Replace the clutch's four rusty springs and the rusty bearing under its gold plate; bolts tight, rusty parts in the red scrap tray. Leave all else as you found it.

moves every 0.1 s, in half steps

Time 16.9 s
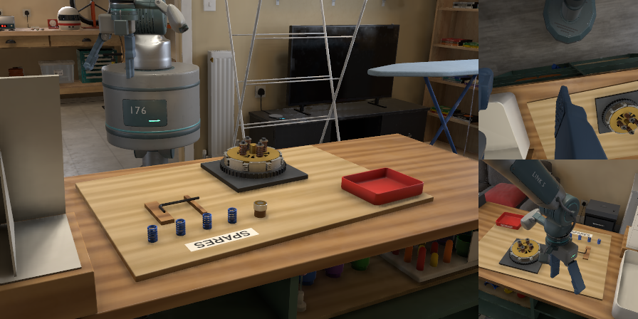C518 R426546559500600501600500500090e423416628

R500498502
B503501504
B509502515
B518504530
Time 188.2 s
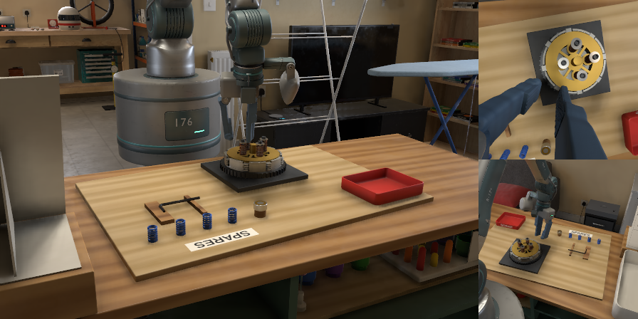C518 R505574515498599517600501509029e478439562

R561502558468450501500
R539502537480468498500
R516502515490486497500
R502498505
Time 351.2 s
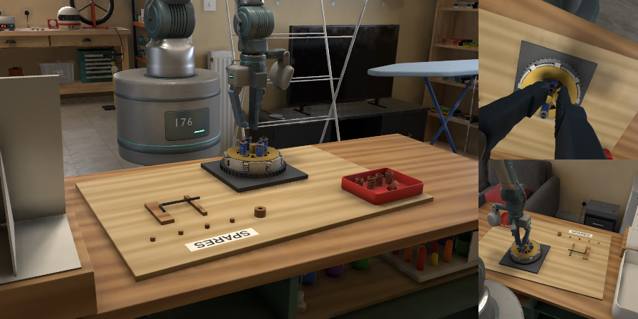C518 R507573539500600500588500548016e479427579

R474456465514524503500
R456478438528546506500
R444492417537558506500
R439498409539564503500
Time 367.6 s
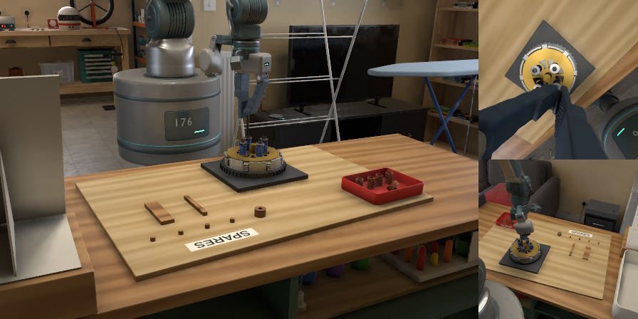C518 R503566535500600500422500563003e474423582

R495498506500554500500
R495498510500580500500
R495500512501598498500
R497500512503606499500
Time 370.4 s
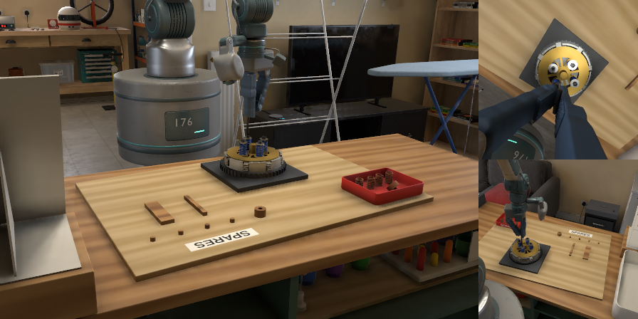C518 R506565535500600500436500423003e475424582

R504492507499410501500
R506498508500394500500
R502498510500390500500
R500498512500390500500
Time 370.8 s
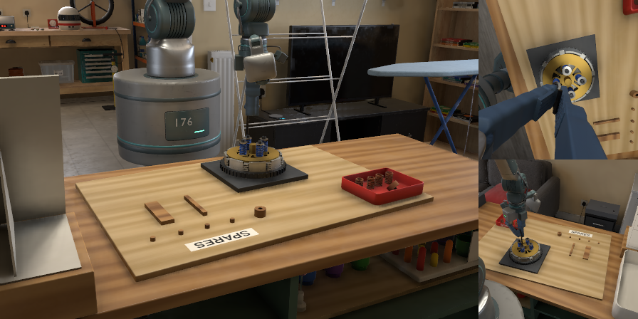C518 R507565537500600500511500401003e475423584

R498496512500390500500
R496498509500390500500
R494498508500390500500
R492498507500390500500
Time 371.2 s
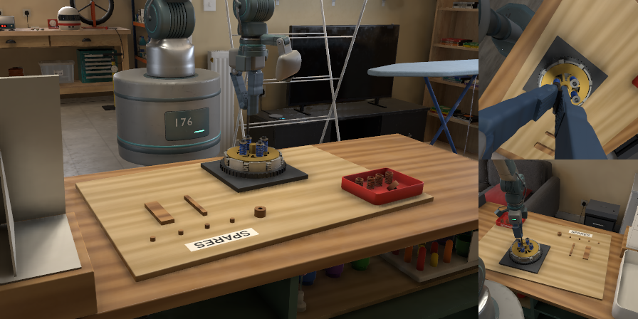C518 R506565539500600500581500441003e475423585

R491496508501388501500
R490498506501388502500
R489498504500388500500
R488498501500388500500
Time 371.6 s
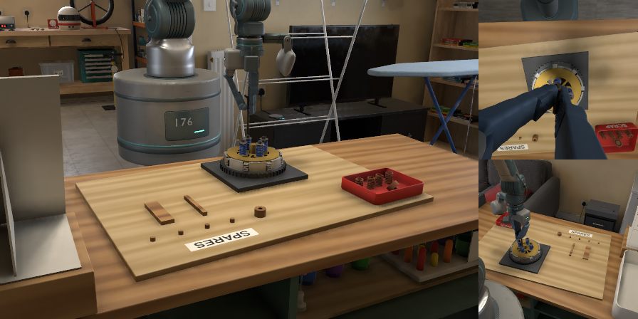C518 R504565539500600500598500522003e474422585

R490498501500390500500
R490498499499390502500
R491498495501390503500
R493498493501388501500
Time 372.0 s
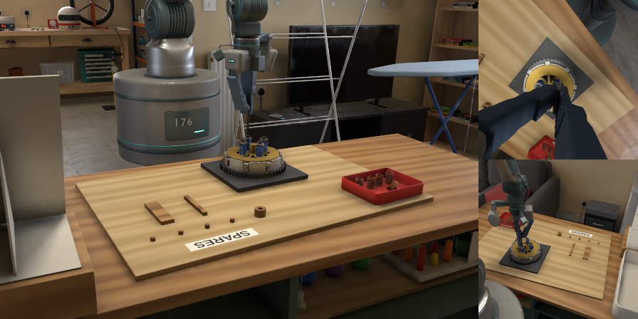C518 R503565538500600500549500587003e473422585

R494498492500388500500
R495498493500390500500
R497496494498390500500
R500498494498390502500
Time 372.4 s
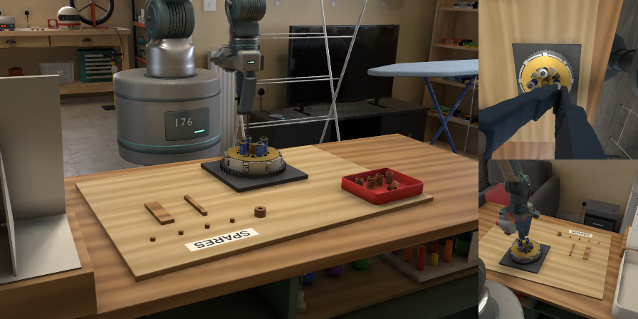C518 R502565536500600500468500595003e472422584

R502498492500388502500
R505498494500388500500
R505496494500390500500
R505496496500410500500
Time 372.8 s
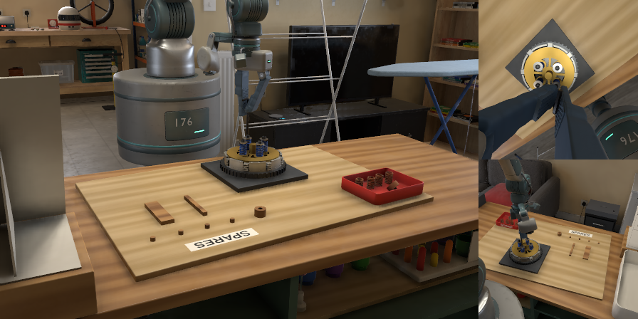C518 R503565535500600500409500541003e473423583

R504498498500436500500
R503498501498466501500
R500498502
R498498502500498500500
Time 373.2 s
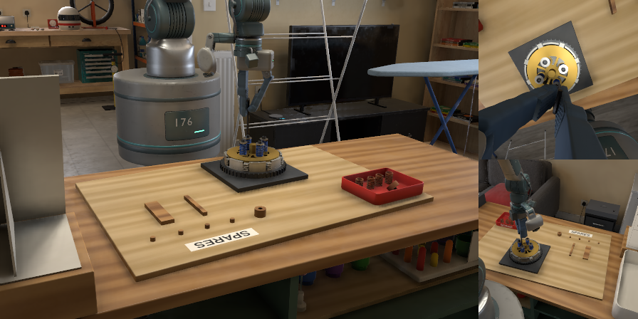C518 R504565535500600500402500520003e474423583

hold
hold
R498500500
R498502500
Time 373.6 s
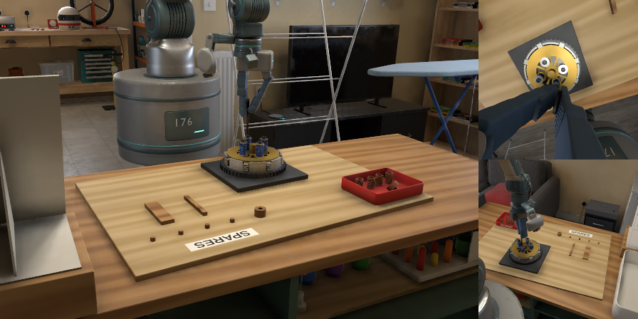C518 R504565534500600500402500520003e474423582

R498506502
R498508502
R498506502
hold
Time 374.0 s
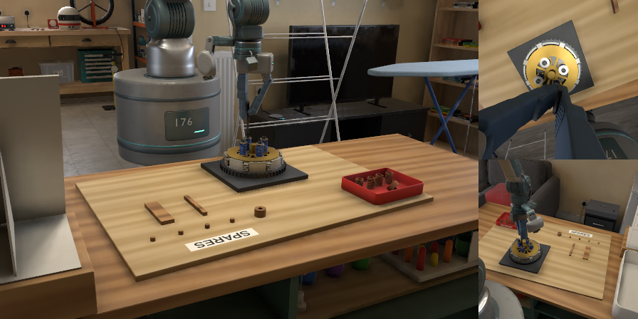C518 R504566534500600500402500520003e474424581

hold
R496500503500526500500
R495500505500558500500
R491500507500584500500
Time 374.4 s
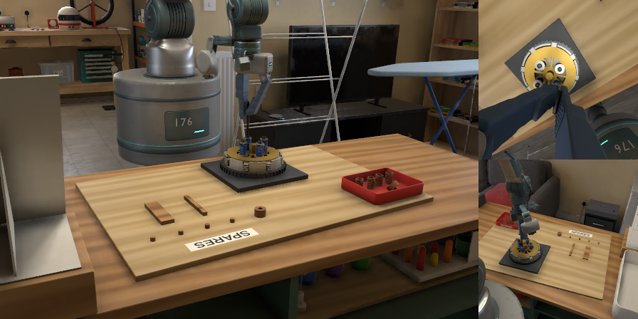C518 R503566535500600500412500547003e474424582

R492500508500600500500
R494500509502606499500
R496500510501608499500
R498500511500610500500
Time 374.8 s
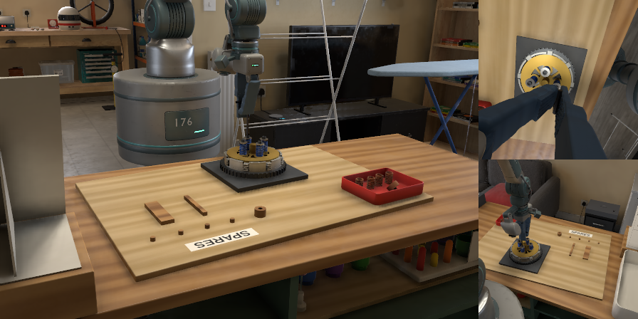C518 R502566536500600500471500596003e473423582

R500500511500610500500
R502500511500608498500
R502500510500608498500
R504500509500608498500
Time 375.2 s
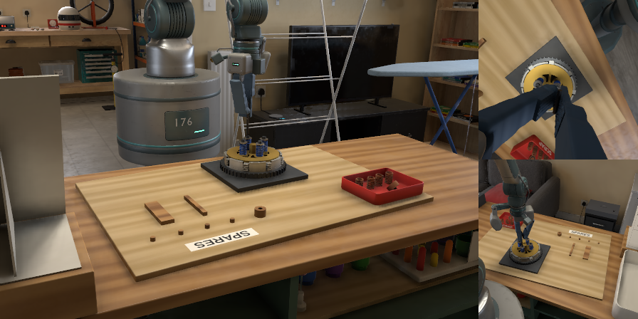C518 R502566538499600500550501587003e474423583

R505500506501608497500
R506500505500608497500
R507500504500608497500
R509500501498610499500
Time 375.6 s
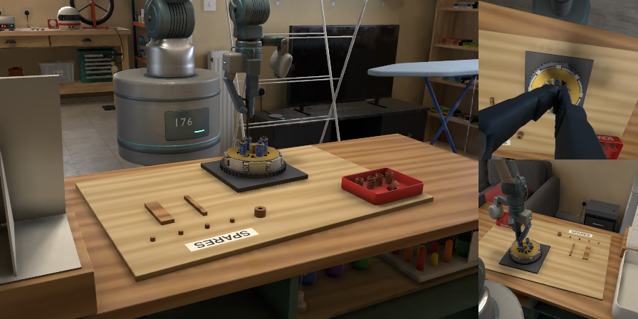C518 R504567539500600500597500524003e474423584

R509500499498610499500
R508500497498610498500
R506500496498610498500
R505498495498608499500
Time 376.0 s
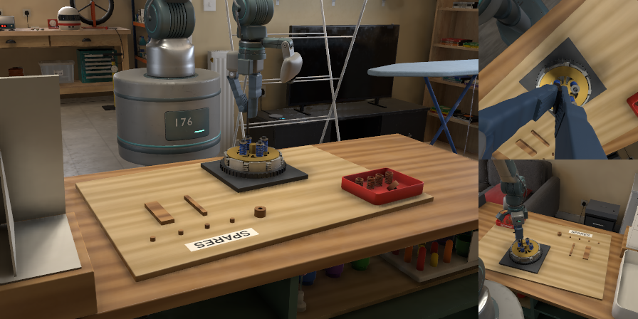C518 R506567539500600501583501445003e476423583

R505498493497608499500
R502498490499610498500
R500498490498608499500
R498498490497608501500
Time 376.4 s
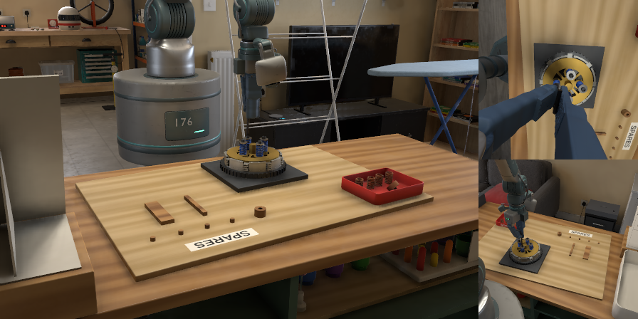C518 R507567537500600501516501401003e476424582

R496498491498608501500
R495498492498608500500
R493498493498604500500
R492498496498584501500
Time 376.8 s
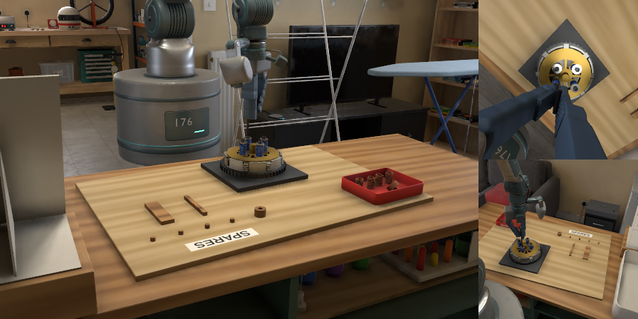C518 R506567535501600500442501419003e475424582

R493498497498560501500
R494492499501524502500
R499486501501490501500
R500486506499446501500
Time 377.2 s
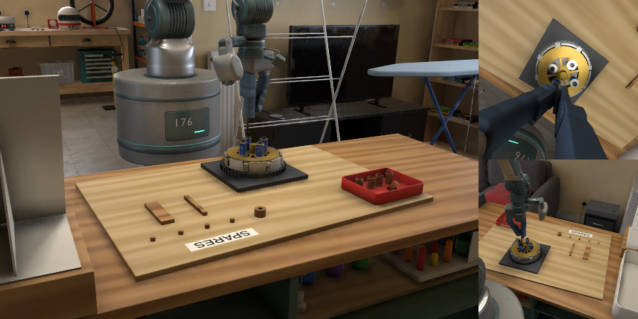C518 R506565535500600501435501424003e475424582

R503492509499410501500
R504498509500396500500
R504498509500392500500
R500498510500390500500
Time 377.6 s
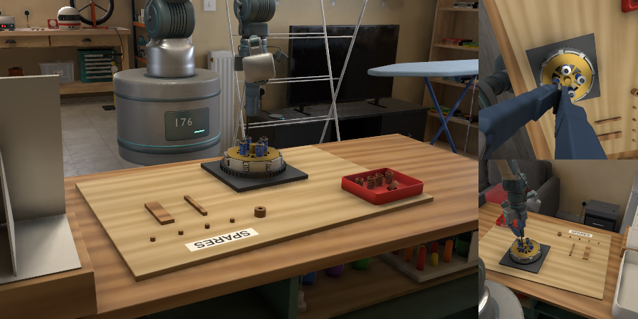C518 R507565536500600500509500400003e475423583

R498496512500390500500
R496498511500388498500
R494498508501388498500
R493498507500388500500
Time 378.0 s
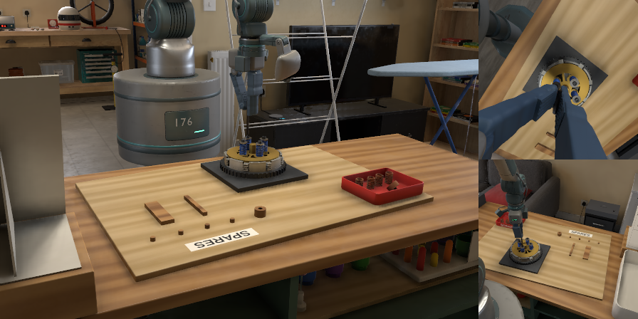C518 R506565538500600500580500440003e475423584

R490496507501390501500
R490498506501390502500
R491498503500390500500
R490498501500390500500
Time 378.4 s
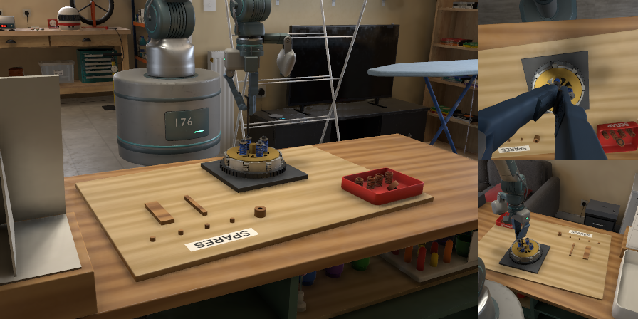C518 R504565539500600500598500519003e474422585

R490498501500388500500
R490498499499388502500
R491498495499388502500
R493498493501388501500
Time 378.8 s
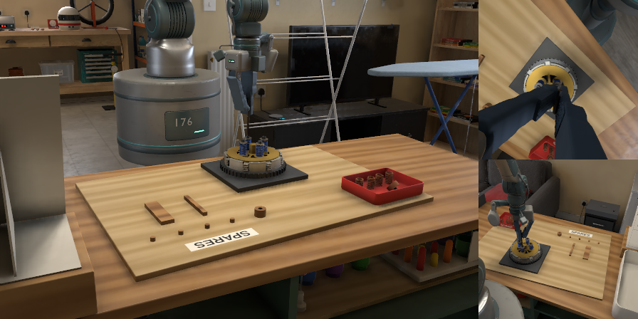C518 R503565538500600500550500587003e473422585

R494498495501388502500
R495498493498390501500
R498498492498390500500
R500496494500388502500
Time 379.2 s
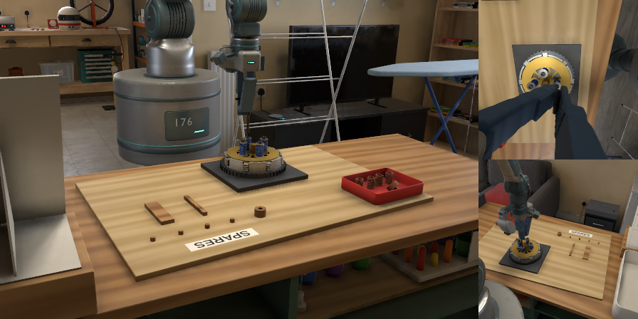C518 R502565536499600500469500595003e473422584

R501496494500388502500
R505498494500388500500
R505498494500392500500
R505498496498410501500
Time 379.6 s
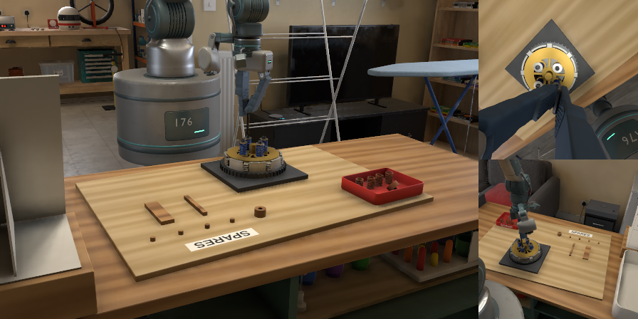C518 R503565535500600500410500543003e473423583

R502496499497436499500
R501496502499466498500
hold
R500498500500498500500
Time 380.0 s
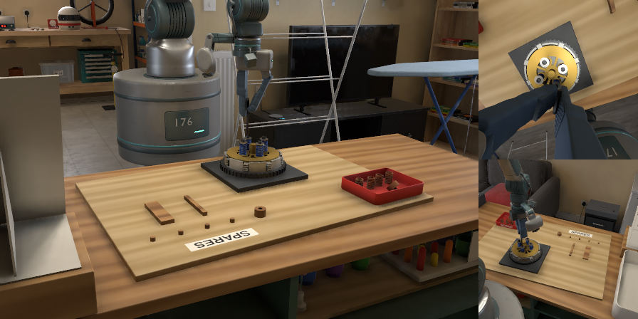C518 R504565534500600499402501522003e473423583

hold
hold
R498500502
R498504502
R498508502
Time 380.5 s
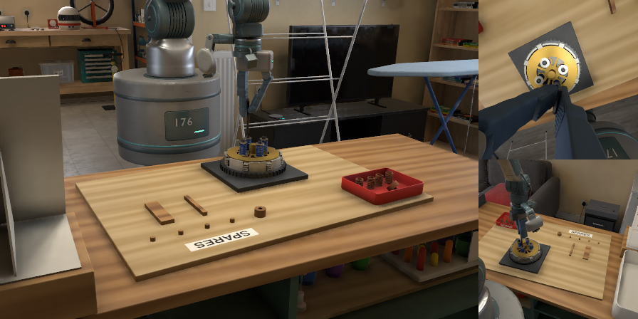C518 R504565534500600499402500521003e474423583

R498510502
hold
hold
R497500503500526500500
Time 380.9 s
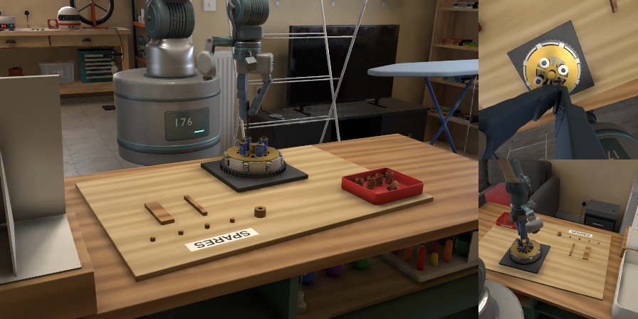C518 R504567534500600499402501521003e474424582

R495500503500558500500
R493500506500584500500
R494500507500600500500
R496500508500606500500
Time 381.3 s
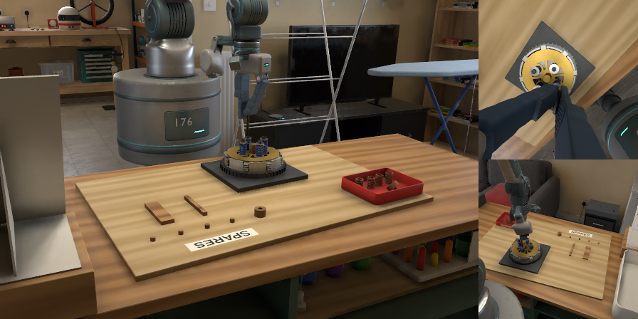C518 R503567535499600499429501571003e474423582

R497500508501606499500
R498500511501608498500
R500500511501610498500
R502500511500610498500
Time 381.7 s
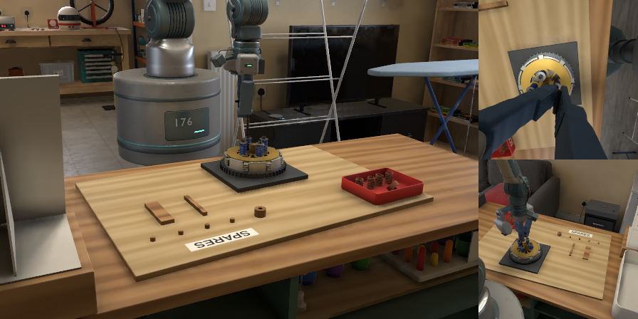C518 R502567537498600500502500600003e474423583

R504500508500608498500
R506500507500608498500
R507500506499610498500
R508500504498610497500
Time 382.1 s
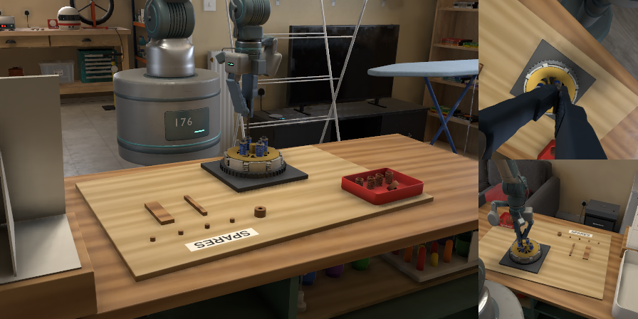C518 R503567539498600501574501567003e475423583

R509500502498608496500
R509500501499608497500
R509500499499608497500
R508500497498608498500
